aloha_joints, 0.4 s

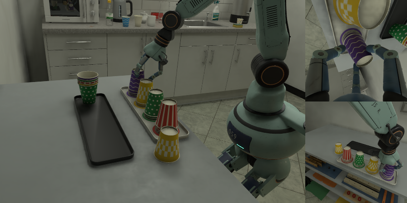R joints 32 3 121 15 23 -14, 397 -246 950, 37 -21 -91, 80 -43 42, 58, tips 0 -38 147, 32 18 146, -32 19 146. Torso joints 181. Base. Camera 756 667 1306, -37 -82 -44, -92 38 7
[0.557, 0.046, 2.108, 0.257, 0.400, -0.240, 0.41, 0.000, -0.038, 0.147, 0.032, 0.018, 0.146, -0.032, 0.019, 0.146, 0.181, 0.000, 0.000, 0.000]

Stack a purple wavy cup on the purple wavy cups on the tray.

[0.556, 0.049, 2.109, 0.259, 0.399, -0.242, 0.48, 0.000, -0.042, 0.146, 0.036, 0.021, 0.146, -0.037, 0.021, 0.147, 0.181, 0.000, 0.000, 0.000]
